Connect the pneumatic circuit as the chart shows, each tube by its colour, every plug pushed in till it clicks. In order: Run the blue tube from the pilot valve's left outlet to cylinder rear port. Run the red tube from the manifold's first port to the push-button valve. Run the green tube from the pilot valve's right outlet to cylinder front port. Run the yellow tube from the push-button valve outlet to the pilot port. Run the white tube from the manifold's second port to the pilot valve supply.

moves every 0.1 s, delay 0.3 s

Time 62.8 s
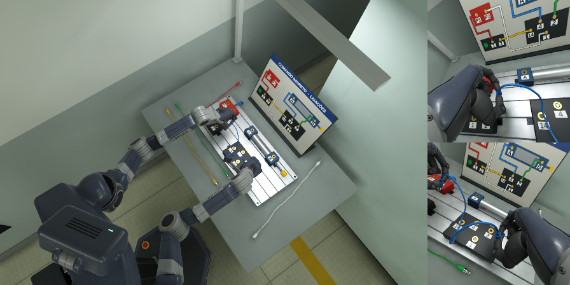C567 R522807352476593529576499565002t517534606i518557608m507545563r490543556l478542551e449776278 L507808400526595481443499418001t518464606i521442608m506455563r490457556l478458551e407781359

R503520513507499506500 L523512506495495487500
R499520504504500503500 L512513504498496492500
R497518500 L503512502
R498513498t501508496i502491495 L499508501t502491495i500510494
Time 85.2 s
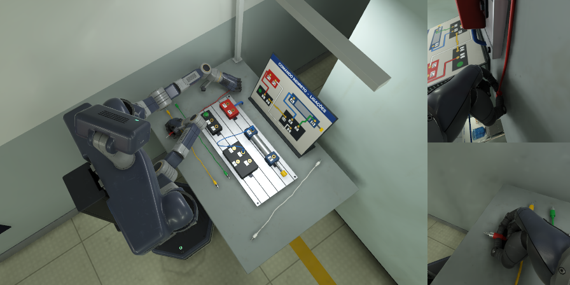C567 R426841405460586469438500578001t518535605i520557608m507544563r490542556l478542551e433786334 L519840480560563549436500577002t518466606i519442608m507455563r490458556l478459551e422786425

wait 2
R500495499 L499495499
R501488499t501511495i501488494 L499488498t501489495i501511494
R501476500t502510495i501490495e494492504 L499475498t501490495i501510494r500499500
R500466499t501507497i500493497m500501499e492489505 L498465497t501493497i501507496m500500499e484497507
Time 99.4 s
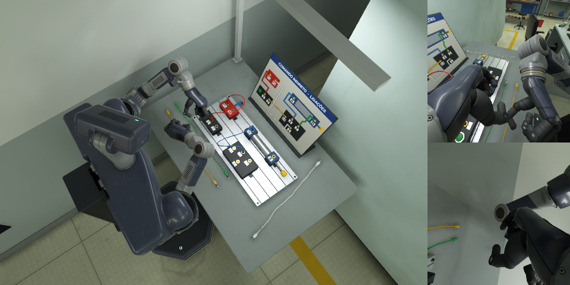C567 R445790395493550586401487499021t516522606i517572608m506544574r490540566l478539559e442808302 L466775392479577440406501535021t516478607i517428608m507456574r490460566l478461560e394786428

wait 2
B499497503
B498487513
R500499497 B496474527
B494461540
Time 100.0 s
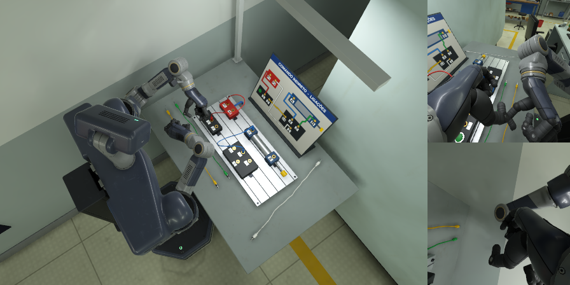C567 R445790395493550586401487499021t516522606i517572608m506544574r490540566l478539559e442808302 L466775392479577440406502535021t516478607i517428608m507456574r490460566l478461560e394786428

B493451551
B492443558
B492439562
B492440562
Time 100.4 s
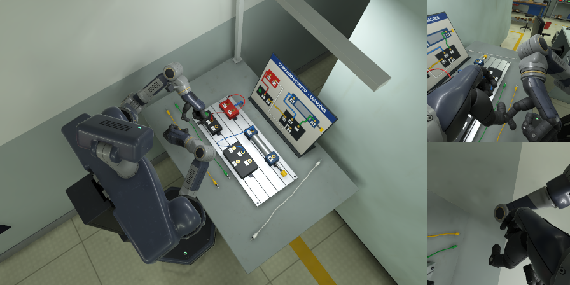C567 R443790386485550585401487490021t516522606i517572608m506544574r490540566l478539559e448808294 L464775385484577438404502526021t516478607i517428608m507456574r490460566l478461560e390786417

B492443559
B493450553
B494459543
B496471531
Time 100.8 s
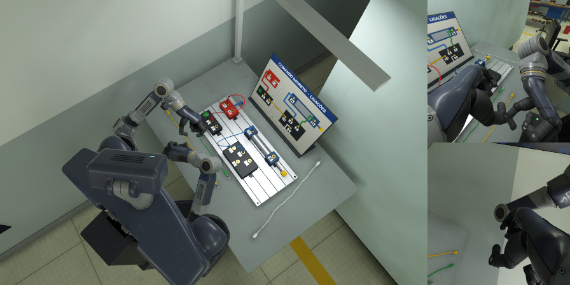C567 R443790366469550581405487471021t516522606i517572608m506544574r490540566l478539559e464808278 L463775369496577436400501508021t516478607i517428608m507456574r490460566l478461560e385786388

B497484517
hold
hold
hold
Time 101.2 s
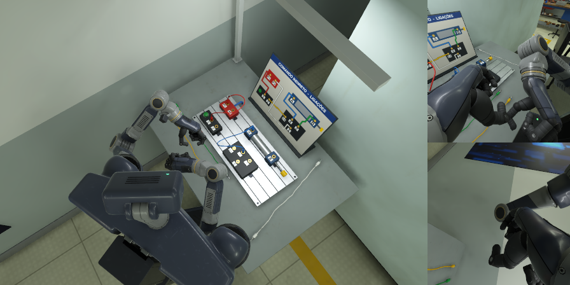C567 R444790355460550577409487461021t516522606i517572608m506544574r490540566l478539559e476808269 L465775360503577436400501496021t516478607i517428608m507456574r490460566l478461560e384786367

hold
hold
hold
hold
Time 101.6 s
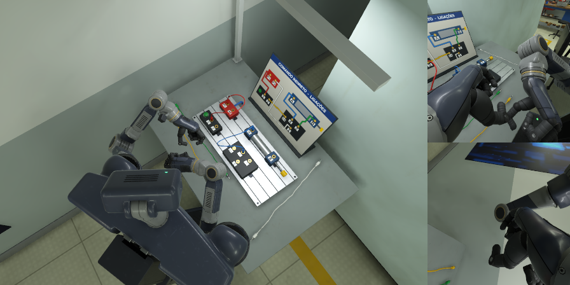C567 R443790356460550576409487460021t516522606i517572608m506544574r490540566l478539559e477808268 L463775361504577436400502496021t516478607i517428608m507456574r490460566l478461560e384786366

hold
hold
hold
R502499498t499491503i498508503 L500500499501500500500
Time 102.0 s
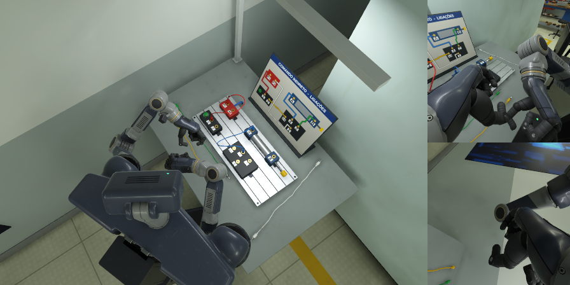C567 R444790355460550577409487460021t516522606i517572608m506544574r490540566l478539559e477808268 L464775360504577436400501496021t516478607i517428608m507456574r490460566l478461560e384786366

R503500498499500499500t499487511i498516515 L500501501502499500500
R505501498496499498500t499483516i499516516 L498503506504498501500
R508500498494499497500t501488513i500509510 L495505511507498501500
R511500498492498495500t502493506i500504503 L493507514509497501500
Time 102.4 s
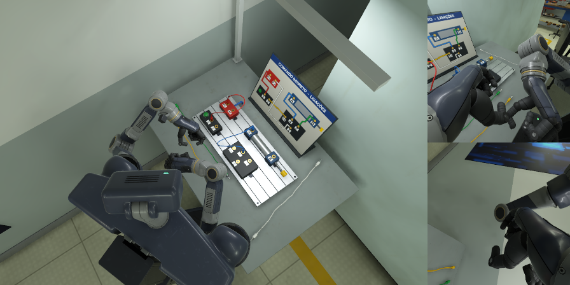C567 R444790355460550576409487460029t516517609i516577611m506544574r490540566l478539559e477808268 L464775361504577437400502496021t516478607i517428608m507456574r490460566l478461560e384786366

R513501498491498495500t501498502i500502501 L493509516510497501500
R513501498491498495500t499499501 L493509517511497501500
R513501498491498494500 L493509517511496502500
R513501498491498494500 L493509516511496502500
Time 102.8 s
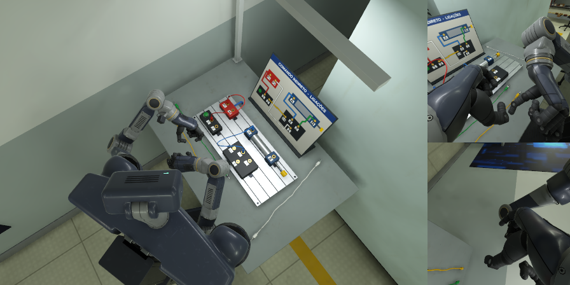C567 R447791354461560570409488459051t517502624i515592625m506544574r490540566l478539559e474806273 L462778367506584445400501492021t517478607i517428608m507456574r490460566l478461560e382785365

R512501498490498494500e504495520 L493509517511496502500
R512501498490498494500e518500520 L493509517511496502500
R513501499491498495500e533505518 L493509517511496502500
R513502498491498495500e541506517 L494509516510497502500
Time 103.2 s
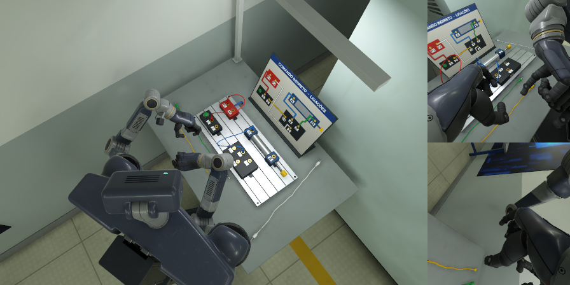C567 R453792353464572560410489458052t515501625i515593625m506544574r490540566l478539559e472803282 L459783376506591460401501487021t517478607i517428608m507456574r490460566l478461560e379785364

R513502498491498494500e542503516 L494509516510497503500
R513502498491498494500e540499516 L493509517511496503500
R512502498491498495500e538497515 L492509517511496503500
R512502498491498495500e536495514 L493510516511496503500
